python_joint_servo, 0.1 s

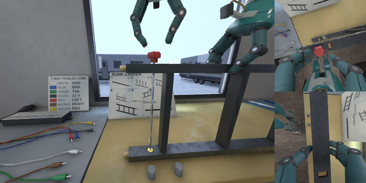R joints 94 81 -65 102 111 -83 38, 475 -252 301, 10 26 -96, 99 8 13, 41, tips 0 -29 146, 12 30 146, -12 29 146. L joints 124 30 -78 70 115 -97 146, 459 -48 372, -1 -2 -100, -22 -98 2, 45, tips 0 32 145, 12 -31 147, -12 -31 147. Torso joints 474. Base. Head 0 14. Camera 201 0 296, 97 0 -24, 0 -100 0
right.servo_j([1.634, 1.412, -1.136, 1.774, 1.933, -1.452, 0.665])
right.gripper.move(0.041)
right.move_thumb(0.000, -0.029, 0.146)
right.move_index(0.012, 0.030, 0.146)
right.move_middle(-0.012, 0.029, 0.146)
left.servo_j([2.165, 0.524, -1.361, 1.228, 2.008, -1.687, 2.548])
left.gripper.move(0.045)
left.move_thumb(0.000, 0.032, 0.145)
left.move_index(0.012, -0.031, 0.147)
left.move_middle(-0.012, -0.031, 0.147)
torso.move(0.474)
base.move(0.000, 0.000, 0.000)
head.move(0.000, 0.243)

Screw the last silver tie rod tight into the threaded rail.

right.servo_j([1.635, 1.413, -1.135, 1.776, 1.933, -1.453, 0.667])
right.gripper.move(0.025)
right.move_thumb(0.000, -0.024, 0.146)
right.move_index(0.012, 0.031, 0.146)
right.move_middle(-0.012, 0.030, 0.146)
left.servo_j([2.170, 0.529, -1.389, 1.244, 2.014, -1.665, 2.811])
left.gripper.move(0.046)
left.move_thumb(0.000, 0.032, 0.146)
head.move(-0.002, 0.246)
